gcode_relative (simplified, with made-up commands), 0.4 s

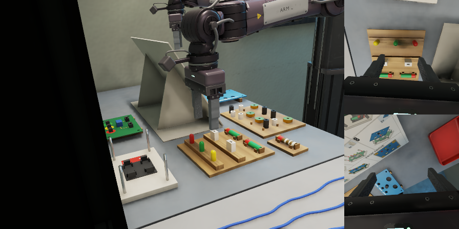R 428 -112 212, 0 0 -100, 0 -100 0, 110. L 334 375 92, 0 0 -100, 44 -90 0, 70. Base. Camera 334 938 322, 13 -93 -36, -99 -10 -9

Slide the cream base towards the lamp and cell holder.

T1 G91 G1 X0.4 Y0.2 Z-0.2
T2 G91 G1 X75.1 Y50.0 Z7.6
M100 (base) 0.3 0.1 0.0
